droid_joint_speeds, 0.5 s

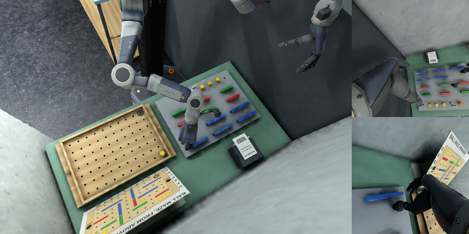R joints 39 67 -86 71 30 -80 82, 617 -299 99, -1 0 -100, 70 -72 0, 31, tips 15 23 124, 24 70 125, 6 70 126, -10 41 65, -21 39 58. L joints -16 107 45 26 -44 -105 13, 648 96 464, -30 -29 -91, -93 -13 34, 96, tips 15 12 123, 21 -106 124, 4 -106 125, -13 -107 122, -28 -104 102. Torso joints 620. Base. Camera 736 -574 1035, -25 29 -92, 62 78 8

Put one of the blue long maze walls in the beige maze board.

[-0.43, 0.05, 0.00, -0.18, 0.11, 0.31, -0.35, 0.68, 0.000, 0.000, 0.000, 0.000, 0.000, 0.000, 0.000, 0.000, 0.000, 0.000, -0.002, 0.002, -0.001, 0.000, 0.002, 0.00, 0.01, 0.00, -0.01, 0.00, 0.00, 0.00, 0.00, 0.000, 0.000, 0.000, 0.000, 0.000, 0.000, 0.000, 0.000, 0.000, 0.000, 0.000, 0.000, 0.000, 0.000, 0.000, -0.002, 0.000, 0.000, 0.000]
